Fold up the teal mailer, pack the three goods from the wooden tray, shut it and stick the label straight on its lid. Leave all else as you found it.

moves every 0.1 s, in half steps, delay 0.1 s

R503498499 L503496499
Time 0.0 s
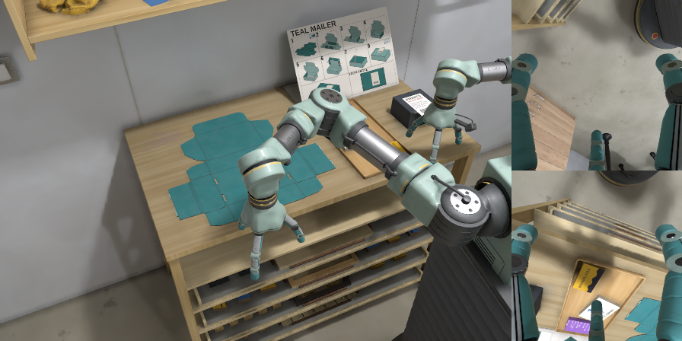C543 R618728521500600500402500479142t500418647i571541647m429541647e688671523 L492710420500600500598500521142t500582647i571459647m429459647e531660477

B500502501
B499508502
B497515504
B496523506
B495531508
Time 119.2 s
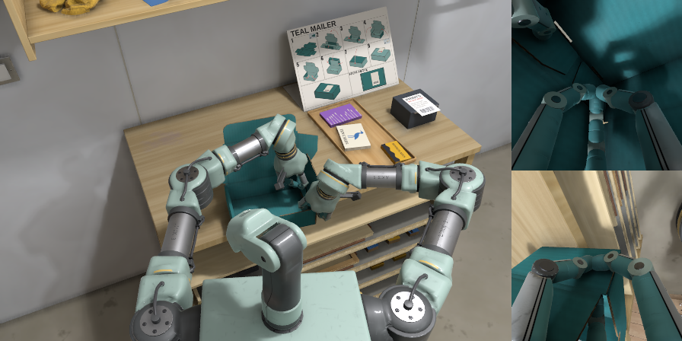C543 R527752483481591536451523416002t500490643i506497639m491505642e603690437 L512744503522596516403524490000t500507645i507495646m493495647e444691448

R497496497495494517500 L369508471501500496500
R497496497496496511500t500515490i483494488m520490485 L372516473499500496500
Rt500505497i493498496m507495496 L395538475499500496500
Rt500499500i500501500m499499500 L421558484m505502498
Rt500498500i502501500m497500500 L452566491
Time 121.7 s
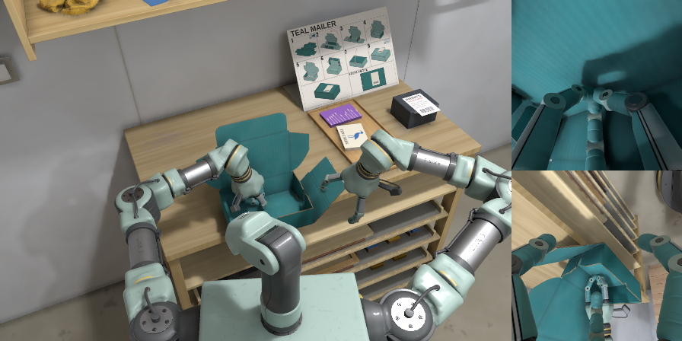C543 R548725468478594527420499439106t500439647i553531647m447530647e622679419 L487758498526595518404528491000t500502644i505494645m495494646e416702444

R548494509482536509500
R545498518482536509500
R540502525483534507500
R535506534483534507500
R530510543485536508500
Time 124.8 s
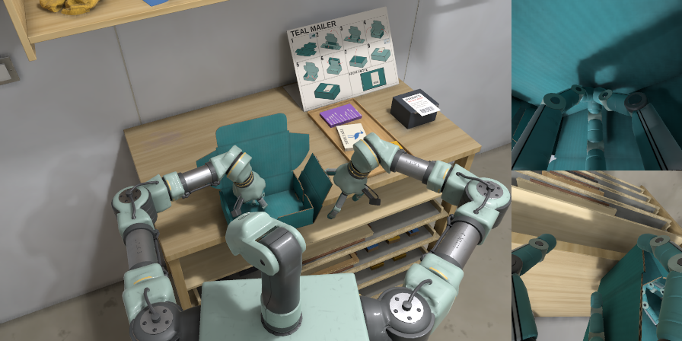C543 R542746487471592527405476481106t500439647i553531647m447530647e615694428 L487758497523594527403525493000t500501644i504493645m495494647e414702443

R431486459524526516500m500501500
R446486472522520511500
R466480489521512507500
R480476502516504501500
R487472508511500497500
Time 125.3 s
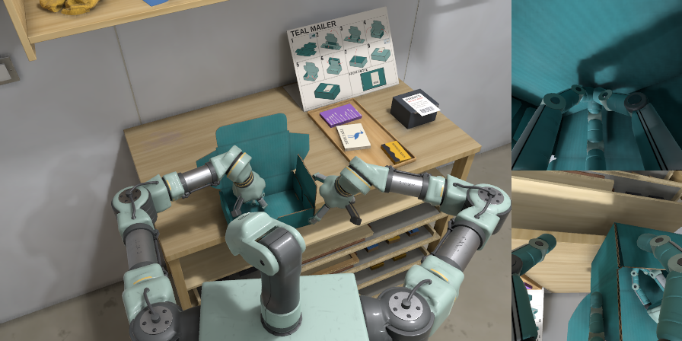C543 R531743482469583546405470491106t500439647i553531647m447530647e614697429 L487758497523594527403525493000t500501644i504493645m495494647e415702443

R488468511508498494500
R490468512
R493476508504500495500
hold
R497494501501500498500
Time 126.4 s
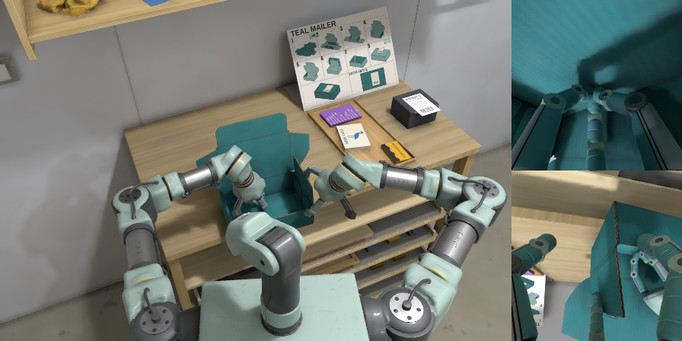C543 R527737484471582550404473488101t500441647i551529647m449528647e610694432 L487758497523594527403525493000t500501644i504493645m495494647e415702443

R452506485497492510500t500522498i473484496m528485496
R458512487499490510500t500496500i503503500m496505500
R461518490500490508500t500490501m488511501
R468526490500488506500i517513501m483515501 L500520500500500500500
R471528493500488506500t500501500i506505500m493510500e495522503
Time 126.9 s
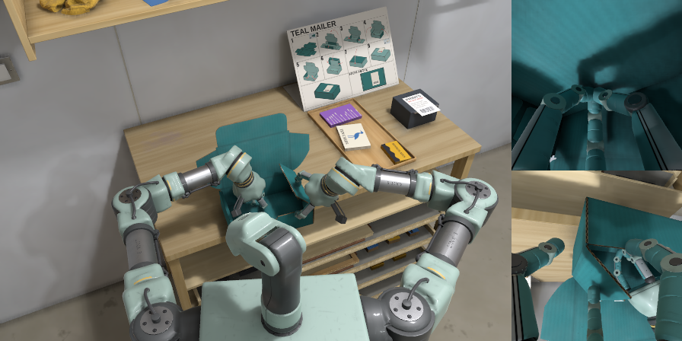C543 R519739481463580547407467483091t500446647i546527647m452523647e608698434 L487758497523594527403525493000t500501644i504493645m495494647e414702443

R478526495495488503500t500502500i499500500m498508500
R483520501491490501500t500503499i496498500m504503500
R488516505487490496500t500503500i496497500m505500500
R492514506485490495500t500505500i496497500m509496500
R496510505487490494500i496497500m505497500
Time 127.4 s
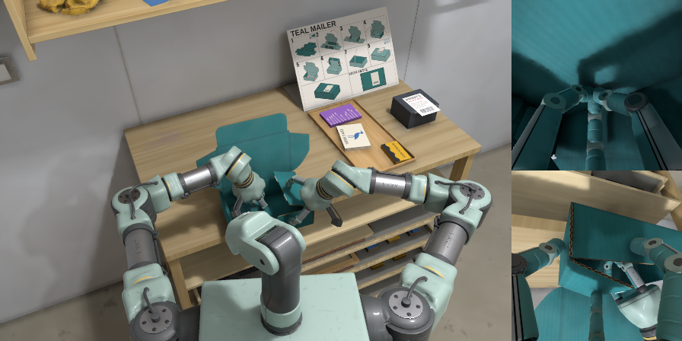C543 R516743481459582539409466478088t500451647i544526647m451528646e606699435 L487758497523593527404526494000t500501644i504493645m495494647e414702443

R499510504491492495500t500499500i496497500m508496501
R501512503495492494500t500499500i496498500m509494501
R504516501499490491500i496498500m511494500
R506514500502486488500i496498500m509494500
R507512498504482487500i496497500m500500499
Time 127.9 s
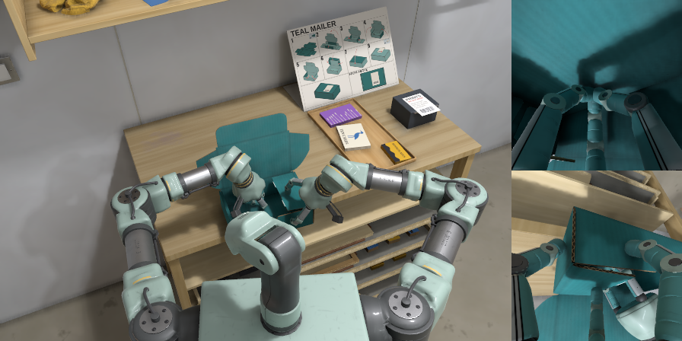C543 R516746481461585534409468474080t500450647i539523647m458525647e605699436 L487758497523593527404526494000t500501644i504493645m495494647e414702443

R508508496507478485500i496497500m498501500
R508508494510474482500i496497500
R509508492511468478500i495498500
R507508492512462474500t500505500i495498499m507497500
R507506492513460473500t500507499i494497498m511495499
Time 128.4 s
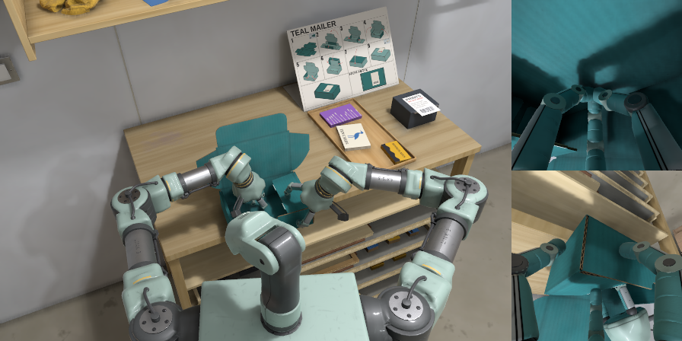C543 R518748480465588533413483454076t500451647i533519647m455525647e604696437 L487758497523593527404526494000t500501644i504493645m495494647e414702443

R507506492513458473500i495497498m511495499
R508506494511458472500t500505499i495497499m510495499
R508504496510456474500
R507504498510458474500e485468508
R507502498510458476500t500501500
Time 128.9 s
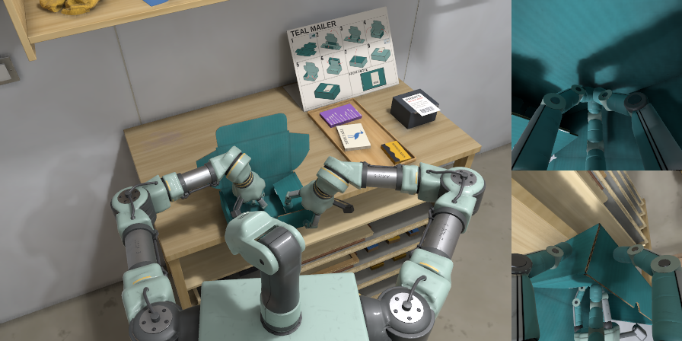C543 R520749479472591531429502430060t500459646i526515645m463520646e602690438 L487758497523593528404526494000t500501644i504493645m495494647e414702443

R506500500508456475500
R508498502508456475500
R506496506508456475500
R508496509509456478500
R507496511509456478500
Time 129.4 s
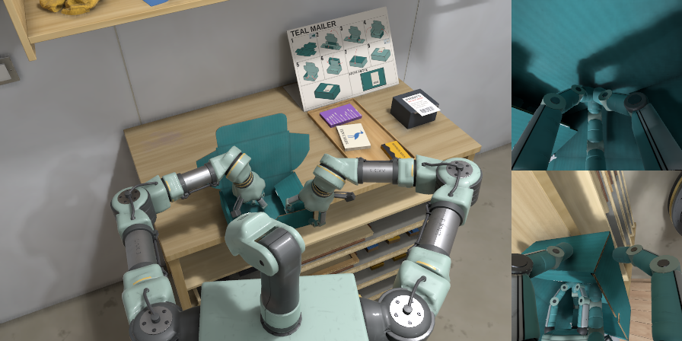C543 R521749479478593530451516414059t500459646i526515645m463519646e600686439 L487758497523593528404526494000t500501644i504493645m495494647e414702443

R507496513510454480500
R505498516513454479500
R504500520513456479500
R502508528512460481500
R500514534512468483500
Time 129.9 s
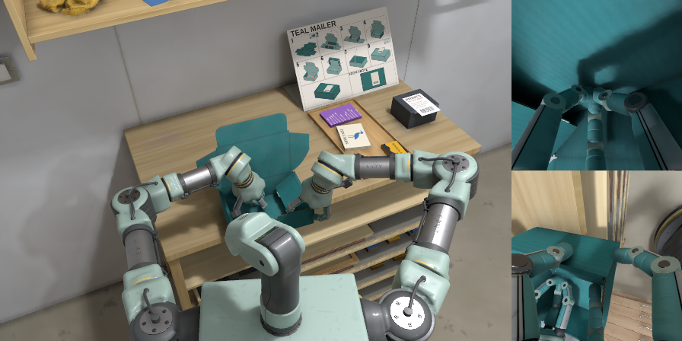C543 R522748482482593530482527405061t500459646i526518645m462519646e598682439 L487758498523593528404526494000t500501644i504493645m495494647e414702443

R497518529
R497518516504492493500
R498514508503502499500
R499510502499508502500
R501510498499512504500
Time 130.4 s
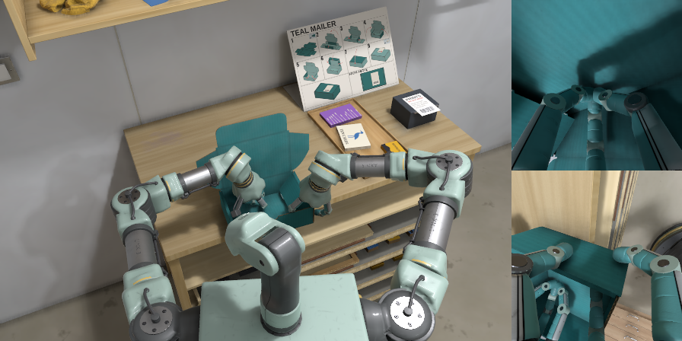C543 R522751486484593533492532405058t500459646i526515645m465520646e595682441 L487758498523593528404526494000t500501644i504493645m495494647e414702443

R501508498498512506500t500505500i495497500m507497500
R501508496498514508500
R501508498496514507500t500505500
R501508498496514507500t500505499i496497499m507497499 L501520498
R503506499495514509500t500505500i495498499m507496499
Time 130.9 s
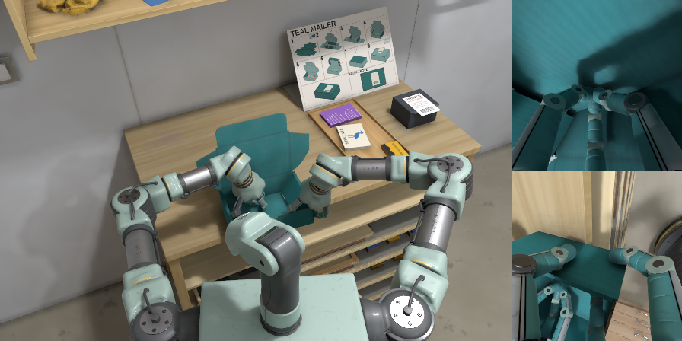C543 R523753485483593532483529406048t500465646i522512645m469518646e596684441 L487758498523593528404526494000t500501644i504493645m495494647e414702443

R506506500494514511500t500505499i494498498m508496498
R508504500496512513500t500505499i493498498m508495498e519514491
R510502503496508511500t500506499i492497498m510494498e515506492
R510502503t500506499i492497498m511494497e513506493
R510500503497502510500t500506499i491496498m511493497
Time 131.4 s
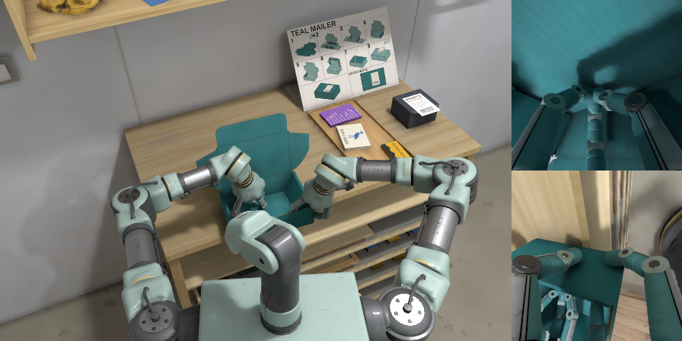C543 R524754485478593531475525406033t500474644i517508643m475515645e600686439 L487758498523593528404526494000t500501644i504493645m495494647e414702443

R508498502495502515500t500506499i490496497m512493496
R506498502493502521500t500506498i490496496m513492495
R506498502493500523500t500506498i489496496m515491494
R504496501493500521500t500506498i488496495m516490493
Rt500505499i488497495m517490493
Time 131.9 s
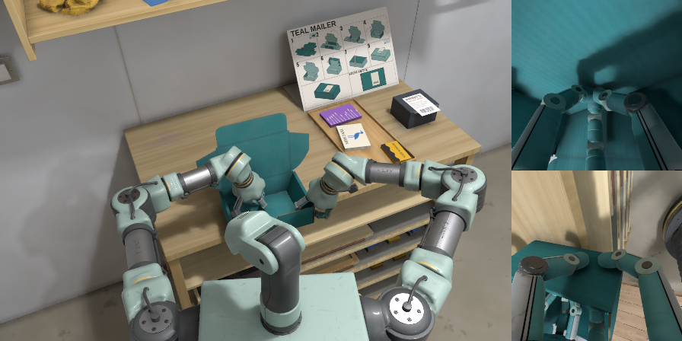C543 R525754485468591527472518406022t500482642i512502642m476513646e604690436 L487758498523593528404526494000t500501644i504493645m495494647e414702443

Rt500505499i487497494m519489491
Rt500505499i485497494m521488491
Rt500506498i484497493m522487489
R500498500500500500500t500507498i484498493m524486488 L500498500500500500500
Rt500507497i483499492m525485486
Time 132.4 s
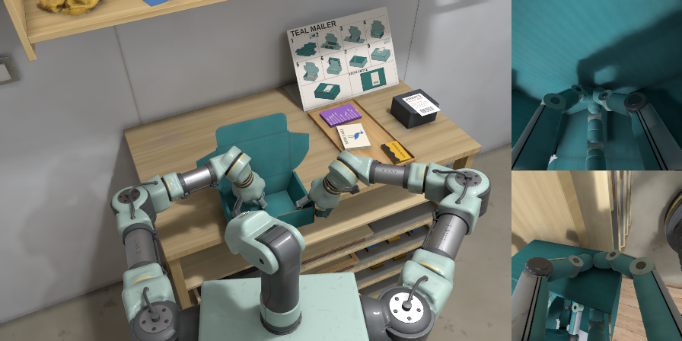C543 R525754486465590526471516406017t500486642i509498642m477513646e605691436 L487758498523593528404526494000t500501644i504493645m495494647e414702443

Rt500507496i483499491m526484485
Rt500508496i483500491m527483484 Li467523468
Rt500509495i482500490m528482483 Lt500474481
Ri481500490m529482482
R501498496499500504500 Li467523467
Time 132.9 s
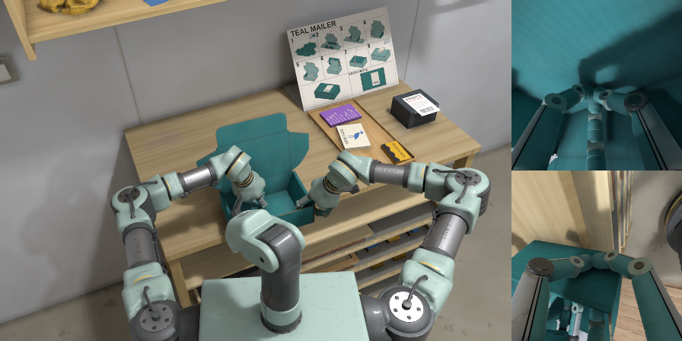C543 R525754486465590526471516406016t500487642i508497641m478513646e606691436 L487757498523593528404526494000t500502644i504494646m495494647e414702443

R503496497498500512500t500511494i479500488m530481480
R503496497497500516500t500512493i478499487m531480479
R505496497496500520500i478500488m531480480
R503494499497498516500t500512493i477499486m533479477
Rt500513493i476499485
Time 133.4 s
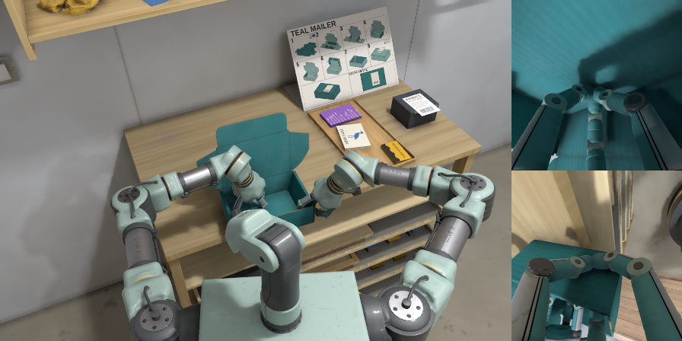C543 R525754486458587524470511405012t500488641i507497641m480510646e609694433 L487757498524593528404526494000t500502644i504493646m495494647e414702443

Ri475499484
Rt500515492i472497482m529482478
R499496497499500502500t500510496i477499488m520488487 L499502497
Rt500509496i479500490m519488488
Ri478499488m519488487
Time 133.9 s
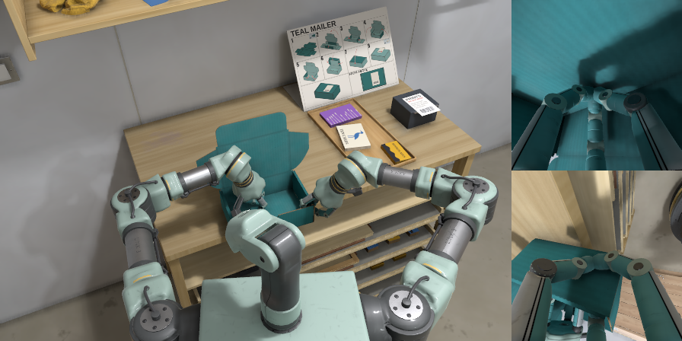C543 R525754486456587524470511405006t500490642i507498642m486507645e609695433 L487757498523593528404526494000t500502644i504494646m495494647e414701443

Rt500511494i476497486m521487486
hold
hold
R497496495i476496485
R498496493m522487485
Rm522488485
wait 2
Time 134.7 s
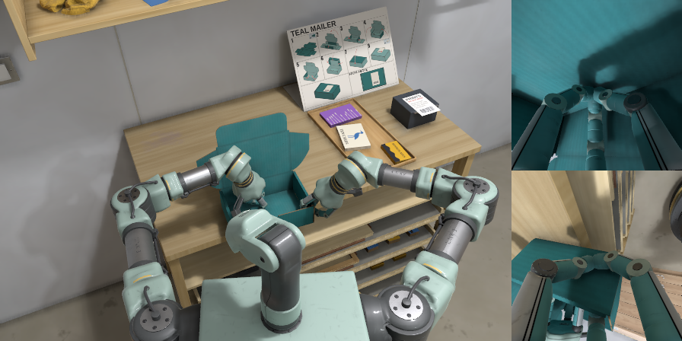C543 R525754485456587524470510405006t500490642i507498642m486507645e610695433 L487757498523593528404526494000t500502644i505494646m495494647e414702443

R497496497504498487500
R496496499508498473500 L499494497500498500500
R496496501512498462500i478494486m523488484 L500462485494486500500
R495496503513498460500 L504424474488474498500
R497496501511500470500t500512494 L518390470484466497500t500476483i470521471m532521470
R498496499m522488485 L533380475482466498500t500474480i467523467m534522465
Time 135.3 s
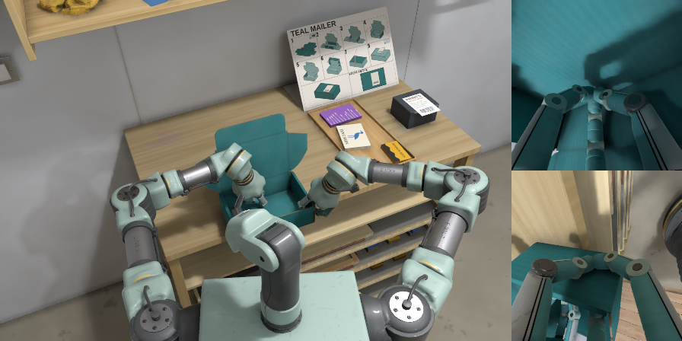C543 R525754486473592528474521406005t500490642i507498643m488507644e602688438 L487751496522594526405526485000t500502645i505494646m495494647e415696443

R501496498502500492500t500515491i475491481m525486482 L558388495485474500500
Rt500517489i472489478m527484479 L583404518
Rt500520487i470488474m530483475 L602424536
L610444545
Ri469488473m530483475 L608482544t500479485i472519475m529519473
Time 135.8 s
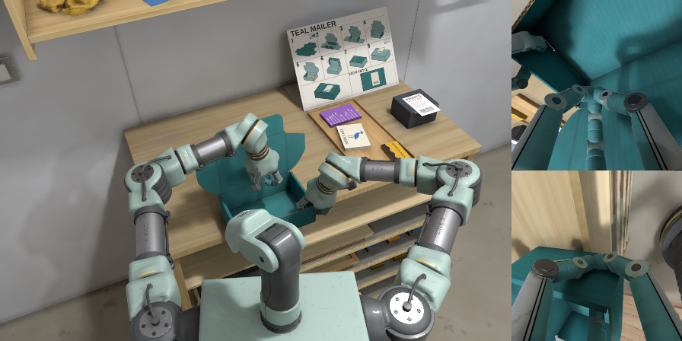C543 R525754486478593530475524406004t500490643i506498643m488507644e601687438 L501732498519596521408525470000t500502645i505494646m495494647e434683447

Rt500515491i474491481m525486482 L595518538t500485490i479515483m522515482
Rt500512493i477493485m521487486 L566528525t500491494i486511490m515510489
L534520513t500498498i494506496m507505495
R497498497i477493484 Lt500501500i498503499m503503498
Rm522487485 Lt500500499
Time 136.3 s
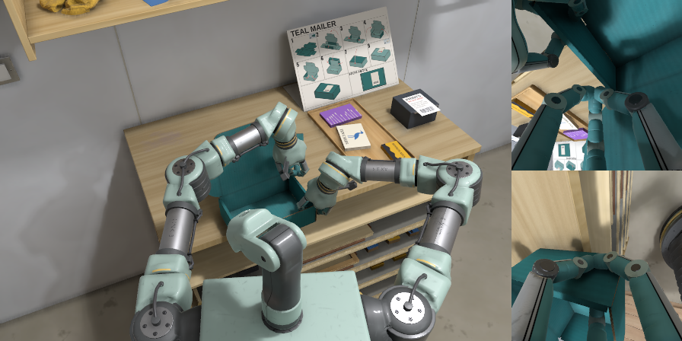C543 R525754486478593530475524406004t500490643i506498643m488507644e601686438 L516734504518596521408524470000t500504645i505494646m494494647e449684448

Rt500513492 Li497502498m504502497
hold
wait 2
L497496497
R499500497 L494496494
hold
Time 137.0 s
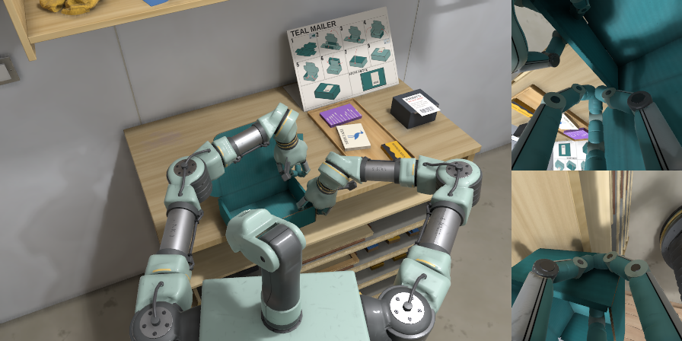C543 R525754486478593530475524406004t500490643i506498643m488507644e601687438 L516734504519596522408525470000t500506645i506494646m493494647e449685448

hold
hold
hold
Rt500516490i474491480m525485481 L495506496500492500500
Rt500518488i471489476m528484478 L489514494500482500500
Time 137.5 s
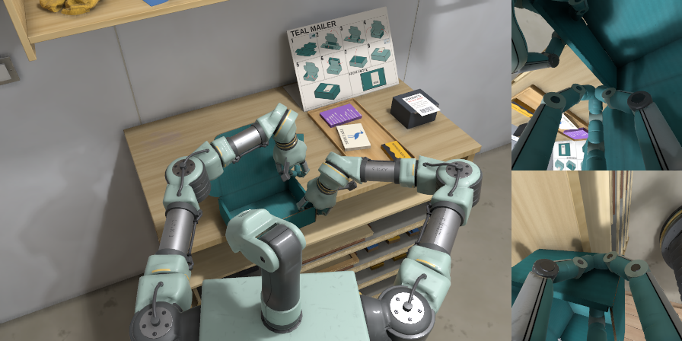C543 R525754486478593530475525406004t500490643i506498643m488507644e601687438 L515734504519596522408525470000t500506645i506494646m493494647e449685448

Rt500521486i469488473m530482475 L486522491498476499500m505502498
Rt500516490i474491480m525485481 L484524491498476499500
Rt500513492i477493484m521487485 L488524492498482499500
L491522495i496503498
Rt500516490i474491480m524486481 L495520496
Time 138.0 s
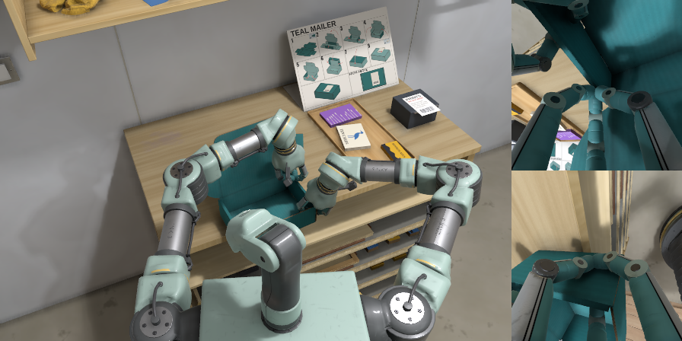C543 R525754486478593530475524406004t500490643i506498643m489507644e601687438 L513738503516596523413524457000t500506645i506494646m493494647e447688448

Rt500518488i471490476m527484478 L497518497
Rt500521486i469488473m530483475 L497522495
Rt500518488i471490477m527484478 L497526497i498503499
Rt500521486i469488473m530482475 L495530496
L495534496
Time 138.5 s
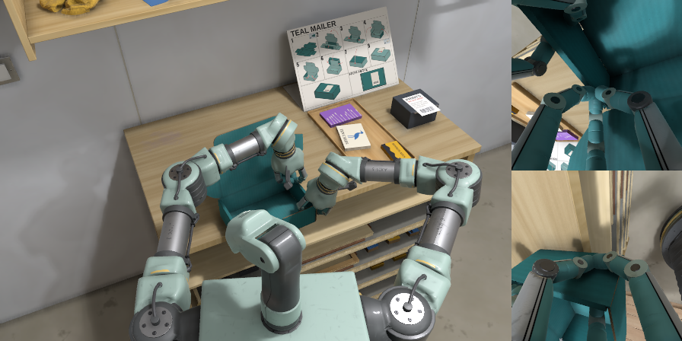C543 R525754486478593530475525406004t500490643i506497643m489507644e601687439 L513740503516596524414526457000t500506645i505494645m493494647e446689448

Rm530482474 Lm505503498
hold
hold
hold
hold
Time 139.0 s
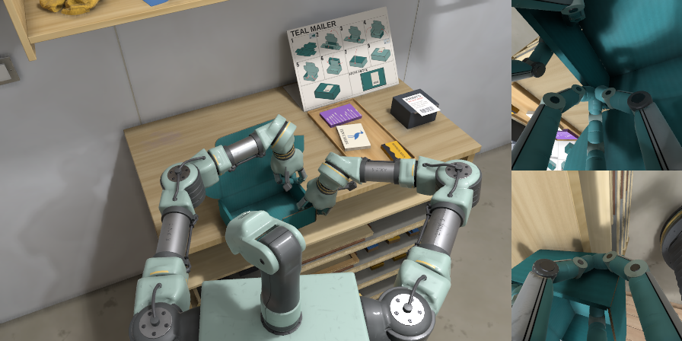C543 R525754486478593530475525406004t500490643i506497643m489507645e601687439 L513740503517595525414526457000t500505645i505494645m493494647e445689448

L497516497
R499498497500496500500 L497500497
R502500501500484500500 L499484497
R503502503500472500500 L496468492i499503499m504503498
R503502503500474500500 L484444470t500504501i503500500m500500499
